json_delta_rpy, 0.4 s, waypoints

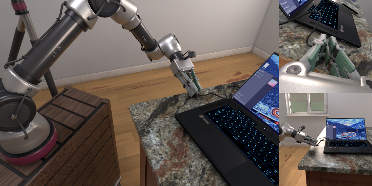R 727 366 37, 70 -58 -42, -61 -79 9, 9. Camera 808 -270 505, -36 69 -63, 89 46 -1

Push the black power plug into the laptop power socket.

{"arm": {"position": {"x": 18.8, "y": -15.3, "z": -3.7}, "rotation": {"roll": -0.6, "pitch": 0.8, "yaw": 1.2}, "grip": 0.00}}
